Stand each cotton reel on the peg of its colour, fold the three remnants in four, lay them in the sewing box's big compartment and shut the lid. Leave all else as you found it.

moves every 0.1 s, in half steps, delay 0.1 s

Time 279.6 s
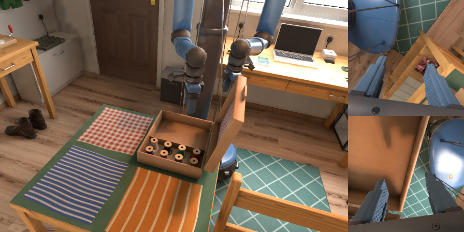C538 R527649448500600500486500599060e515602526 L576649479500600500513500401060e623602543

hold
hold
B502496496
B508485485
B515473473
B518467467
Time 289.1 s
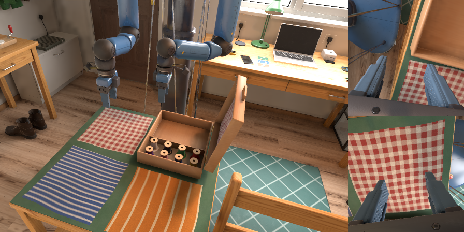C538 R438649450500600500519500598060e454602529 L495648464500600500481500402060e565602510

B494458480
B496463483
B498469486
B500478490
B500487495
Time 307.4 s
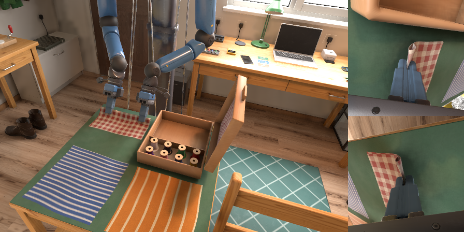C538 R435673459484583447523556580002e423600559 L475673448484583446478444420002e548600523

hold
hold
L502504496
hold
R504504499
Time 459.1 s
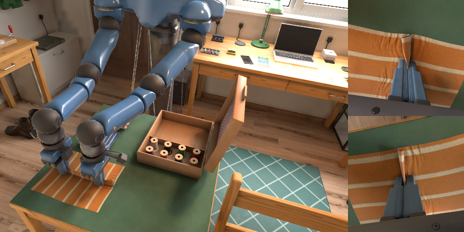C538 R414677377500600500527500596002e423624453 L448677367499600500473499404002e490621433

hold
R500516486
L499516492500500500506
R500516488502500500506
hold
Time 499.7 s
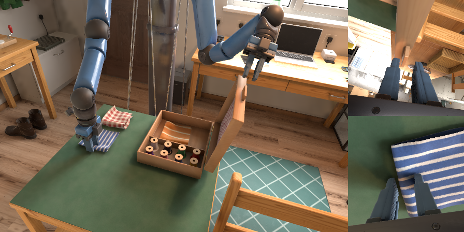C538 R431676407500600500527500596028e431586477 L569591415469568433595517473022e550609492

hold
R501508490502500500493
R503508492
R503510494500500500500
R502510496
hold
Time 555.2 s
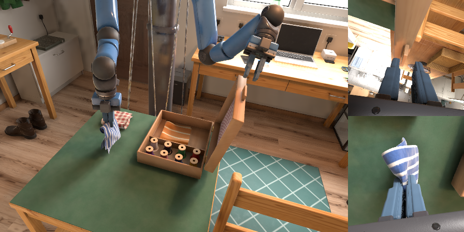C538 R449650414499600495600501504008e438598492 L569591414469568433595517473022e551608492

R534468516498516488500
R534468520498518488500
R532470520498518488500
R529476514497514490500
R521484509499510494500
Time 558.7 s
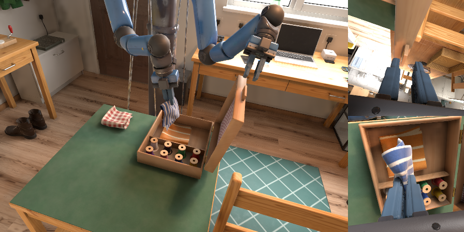C538 R507635433523597495596476482008e456597498 L569591414469568433595517473022e551609492

R550522488502500498497
R546528486
R544532483
R542532483500500500507
R536528484500500500507
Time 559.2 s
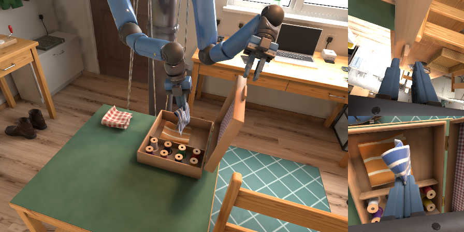C538 R520640431524597497595476482004e463592494 L569591414469568433595517473022e551609492

R530524486
hold
R507508493
hold
hold
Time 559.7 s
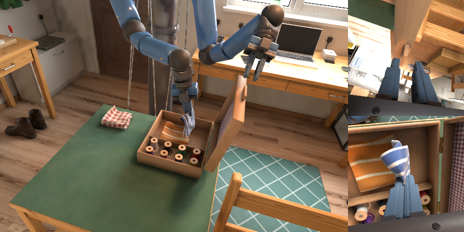C538 R525644429524597497595476482004e466588491 L569591414469568433595517473022e551609492

R505506493
hold
hold
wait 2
R507506493
hold
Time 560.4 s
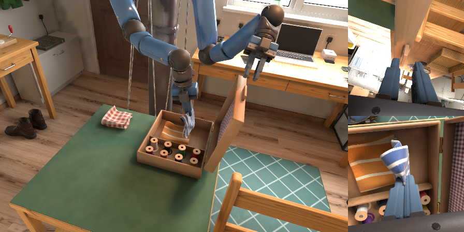C538 R525644429524597497595475482004e466588491 L569591414469568433595517473022e551609492

hold
hold
hold
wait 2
R501512494
R499518496
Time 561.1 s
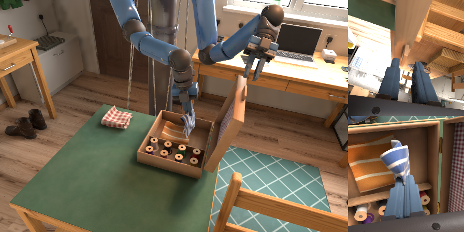C538 R526644429524597497595475482004e467588491 L569591414469568433595517473022e551609492

R496524498500502500500
R494528499
R492530499500502500500
R492530499500504498500
R494530499
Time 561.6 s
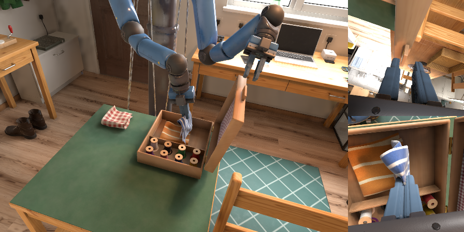C538 R523649430524597496595475481004e464590493 L569591414469568433595517473022e551609492

R494530499500502498500
R492528499500502498500
R490526499501502496500
R488526498
R488526498501502496500
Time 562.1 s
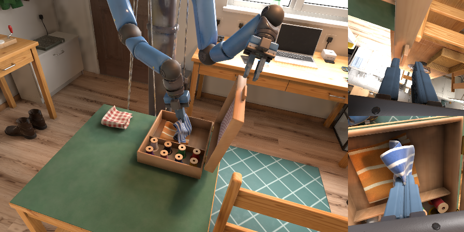C538 R519656432527596496594473478004e461594496 L569591414469568433595517473022e551608492

R486526498
R484526500498500498500
R486522500499502496500
R486522500501502494500
R484522498501502496500
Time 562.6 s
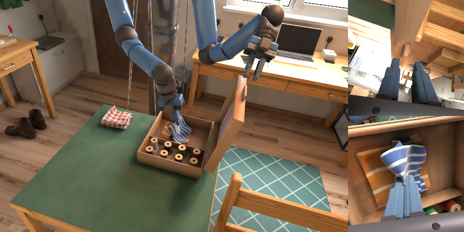C538 R514661433531595495592469477004e457597499 L569591414469568433595517473022e551609492

R482524500499502496500
R482522500
R482520502501502496500
R482518500501502494500
R482520502501502496500
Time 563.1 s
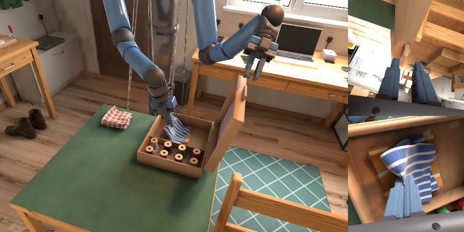C538 R508665435535594494590465476004e452601503 L569591414469568433595517473022e551608492

R486516500499502496500
R490512499
R494510497
hold
hold
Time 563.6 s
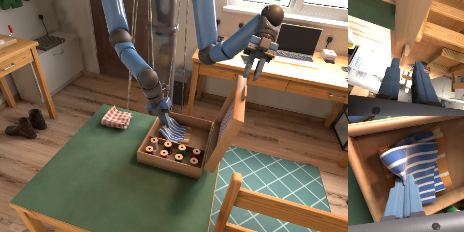C538 R505667436537593493589462475004e448603506 L569591414469568433595517473022e551608492

hold
R505506495502496500500
R505504495502494500500
R505504495500492500500
R505504495500490500500
R505504495500488500500
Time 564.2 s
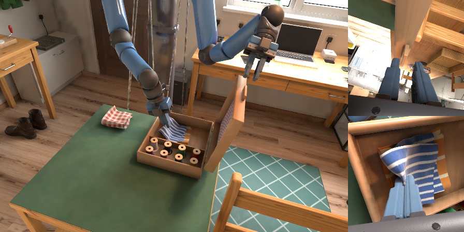C538 R505667436537593495590463479004e449603505 L569591414469568433595517473022e551609492

R505504495500488500500
R504504497502488500500
R505504495502488500500
R505504493500488500500
R505504495500488500500
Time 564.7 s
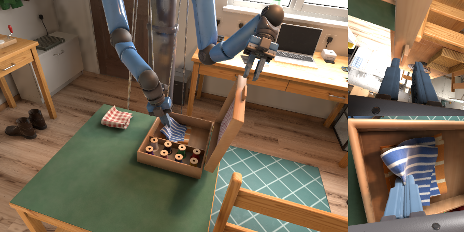C538 R506666436537593499592463488004e450601502 L569591414469568433595517473022e551609492

R504506497502488500500
R505506495502490500500
R505504493500492500500
R505504495500492500500
hold
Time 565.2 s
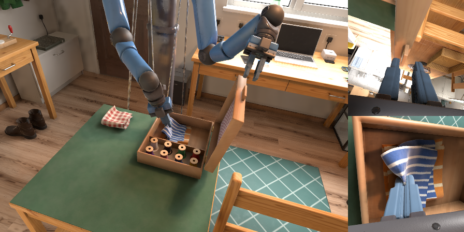C538 R506666436537593503593463498004e451600500 L569591414469568433595517473022e551609492

R503506494
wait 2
R501512494500504500500
R501516496500508500500
R499518496498510500500
R499518496498508500500
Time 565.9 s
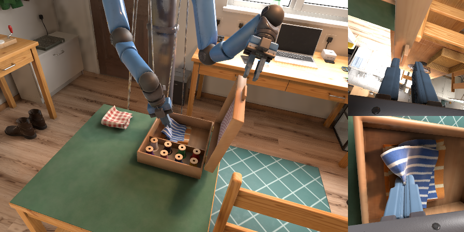C538 R506667436537593503593463497004e451600500 L569591414469568433595517473022e551609492

R501514496500504500500
hold
hold
R505506495500500500522
hold
R503506494
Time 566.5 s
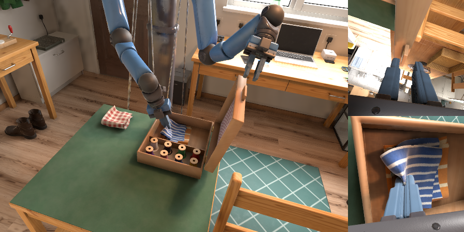C538 R506669436537593501593463494004e450601501 L569591414469568433595517473022e551609492

hold
hold
hold
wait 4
R499496496
R493484495
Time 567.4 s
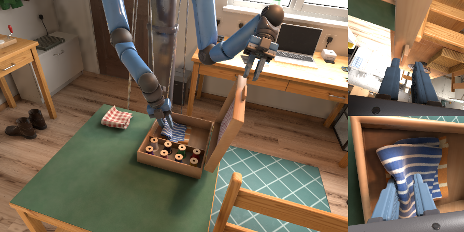C538 R506668436538593501593463494026e450601501 L569591414469568433595517473022e551609492

R489474495
R486466496
R484462496502500500500
R484464496
R489472495
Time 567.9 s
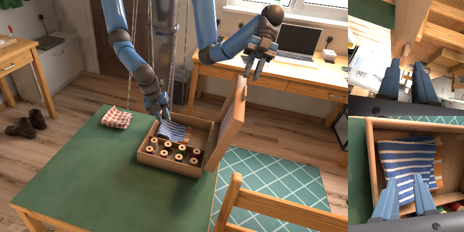C538 R502660436538593500593462494026e447602503 L569591414469568433595517473022e551609492

R493482495
R497492496
hold
hold
R495502495498494502520
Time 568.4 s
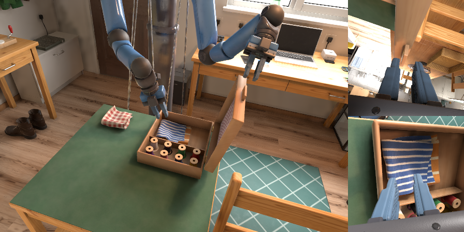C538 R499654436538593501593463494026e446603504 L569591414469568433595517473022e551609492

R482500498493486505500
R472500498491480509500
R464500499489476511500
R460498499488474513500
R460496499488474513500
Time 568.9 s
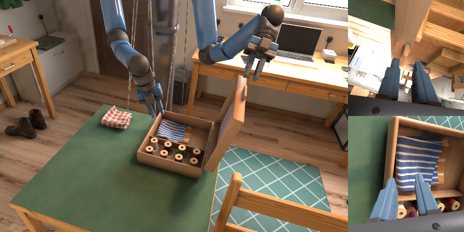C538 R494652436533594500594467507029e445604506 L569591414469568433595517473022e551608492

R460496499486474512500
R460498501488472513500
R462498499488472513500
R462498499488474513500
R460496499488474513500
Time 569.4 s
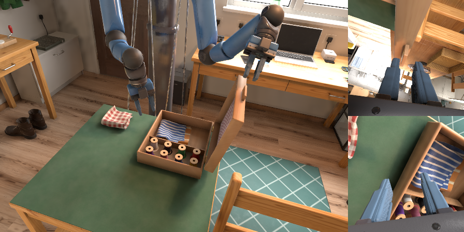C538 R481650437522597494591482538046e442606510 L569591414469568433595517473022e551608492

R460498499489474511500
R462504501493472509500
R464508501497470510500
R461514503499470510500
R461516505501470508500
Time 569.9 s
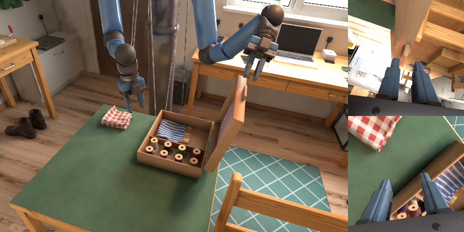C538 R470649439514599491579494562046e438608514 L569591414469568433595517473022e551608492

R461516505503470508500
R461518505503470508500
R461518505503470508500
R461518505503470508500
R461518505503470508500
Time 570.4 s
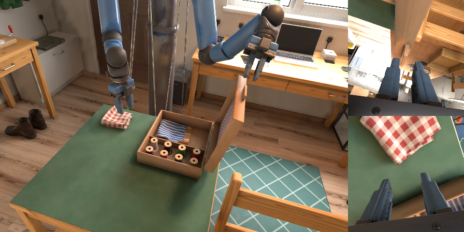C538 R459652441509599495560498580046e436609516 L569591414469568433595517473022e551609492

R461516505503470508500
R461516505503468508500
R461516503501470506500
R467514502501476506500
R478512501501482506500
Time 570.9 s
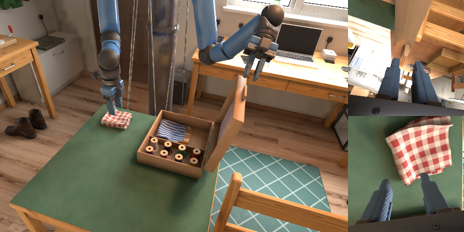C538 R447656443503600499531500595046e434609518 L569591414469568433595517473022e551609492

R490508501
hold
R501504496
hold
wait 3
R501504496
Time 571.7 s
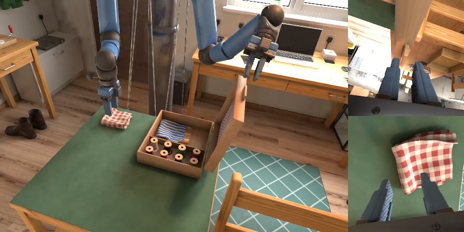C538 R444657444500600500523500597046e433610519 L569591414469568433595517473022e551609492

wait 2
R501510496502498500500
R501516494
R503522494
R502526496500500500500
R502528498
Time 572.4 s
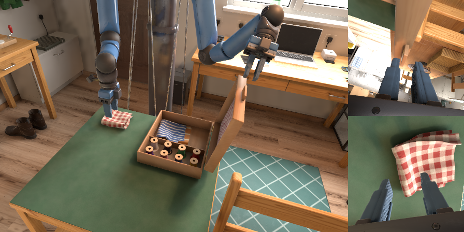C538 R444660444500600500522500598046e433609518 L569591414469568433595517473022e551609492

R502528498
R502528496
R502528496500498500500
R503528494
R502528496
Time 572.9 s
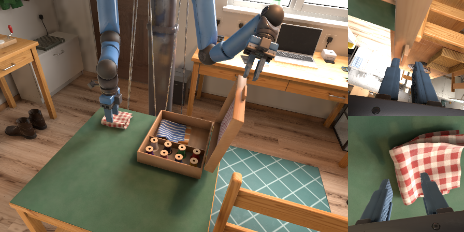C538 R444666444500600500521500598046e433610519 L569591414469568433595517473022e551609492

R501528494
R501528496
R502528496
R502528496
R501524496
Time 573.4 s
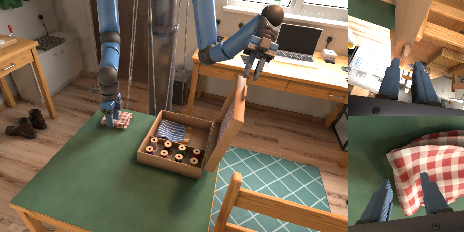C538 R444674444500600500521500598046e433610519 L569591414469568433595517473022e551609492

R501518496
hold
R502506496
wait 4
R501506496
R501508496
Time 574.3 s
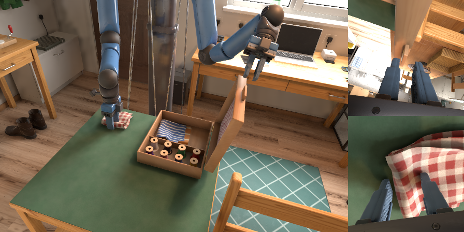C538 R444676444500600500521500598046e433609518 L569591414469568433595517473022e551609492

hold
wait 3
R502506498500500500490
R502506500
R502506502
R502506502
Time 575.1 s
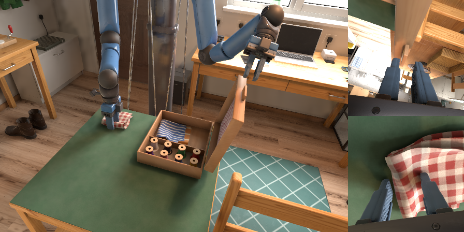C538 R444676444500600500521500598046e433609519 L569591414469568433595517473022e551609492

R502506498
R502506498
hold
hold
R502506498500500500490
R502508500
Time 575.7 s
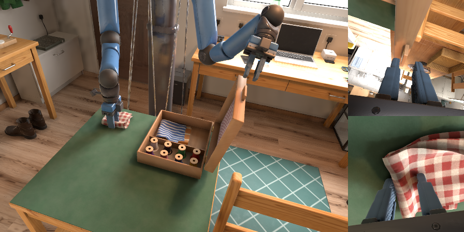C538 R444676445500600500521500598036e433610519 L569591414469568433595517473022e551609492

R502508500
R502506502
R502506500
R502508498
hold
hold
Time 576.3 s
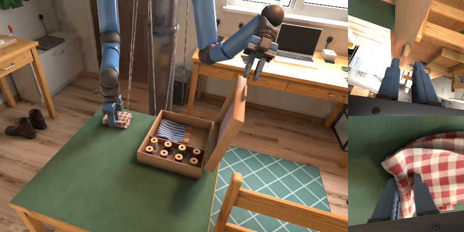C538 R444676446500600500521500598026e433610520 L569591414469568433595517473022e551609492

R502506500502500500492
R502508502
R504508502
hold
R502506500
hold
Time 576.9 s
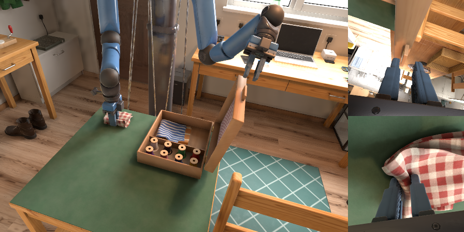C538 R445676446500600500521500598018e433610521 L569591414469568433595517473022e551608492

hold
hold
R502508498500498500497
R502508500
R502506502
R502506502
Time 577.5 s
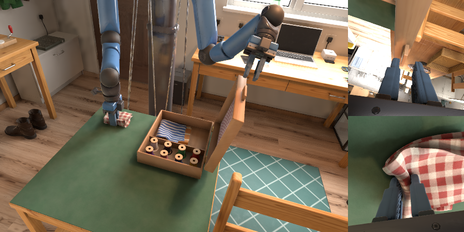C538 R445676447500600500520500598018e433610521 L569591414469568433595517473022e551608492

R502508502
R502508500500502500497
hold
R500508498502500500497
hold
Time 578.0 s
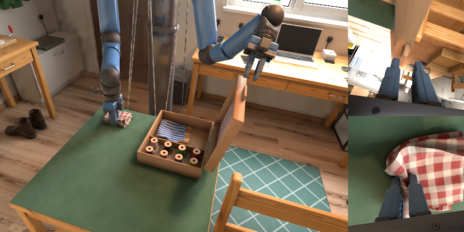C538 R445676448500600500521500598014e433610522 L569591414469568433595517473022e551608492

R502506496500500500497
hold
R500508498
hold
hold
R502490500
